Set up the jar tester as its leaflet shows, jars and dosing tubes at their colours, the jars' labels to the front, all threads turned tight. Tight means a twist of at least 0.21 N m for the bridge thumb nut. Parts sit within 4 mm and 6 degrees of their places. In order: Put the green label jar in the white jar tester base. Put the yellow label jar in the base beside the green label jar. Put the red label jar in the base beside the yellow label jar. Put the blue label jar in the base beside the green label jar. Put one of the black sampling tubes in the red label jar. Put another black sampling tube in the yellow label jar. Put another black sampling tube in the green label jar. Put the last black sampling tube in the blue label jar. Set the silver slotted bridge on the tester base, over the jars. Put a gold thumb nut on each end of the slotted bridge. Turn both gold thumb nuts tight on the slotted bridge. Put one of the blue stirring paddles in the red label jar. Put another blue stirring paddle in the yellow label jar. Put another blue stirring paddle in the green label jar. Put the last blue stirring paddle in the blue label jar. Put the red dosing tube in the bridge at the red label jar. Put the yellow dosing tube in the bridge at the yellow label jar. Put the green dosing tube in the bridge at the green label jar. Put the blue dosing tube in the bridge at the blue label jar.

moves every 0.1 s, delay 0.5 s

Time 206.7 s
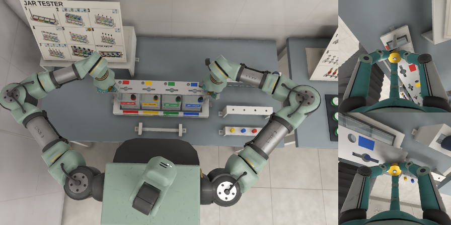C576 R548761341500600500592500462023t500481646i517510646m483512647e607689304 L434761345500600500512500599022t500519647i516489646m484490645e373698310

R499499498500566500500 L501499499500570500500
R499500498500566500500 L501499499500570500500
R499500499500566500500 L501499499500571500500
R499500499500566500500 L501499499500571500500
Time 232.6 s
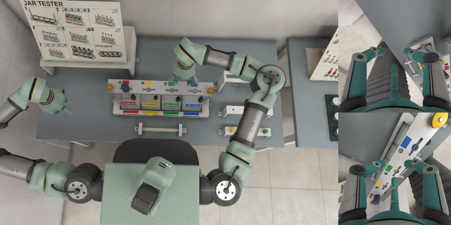C576 R519748351499600501498501400049t500467647i528517647m472516647e581686322 L392745316501600500504500600047t500531647i527484647m473484647e346693263

R577515514
R577517514
R575519514500501499500
R570520514
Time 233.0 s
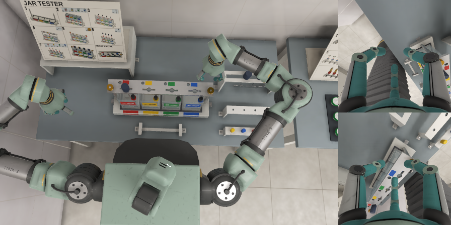C576 R548749356499600500497500400049t500467647i528517647m472516647e600686310 L393745316501600500504500600047t500531647i527484647m473484647e346693263

R553522510
R534521506
R515515502
hold
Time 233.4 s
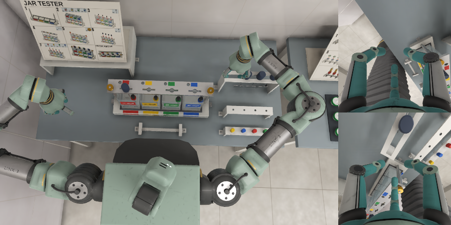C576 R580756362499600500497500400049t500467647i528517647m472516647e612690299 L393745316501600500504500600047t500531647i527484647m473484647e346693263

R500500499
hold
hold
hold
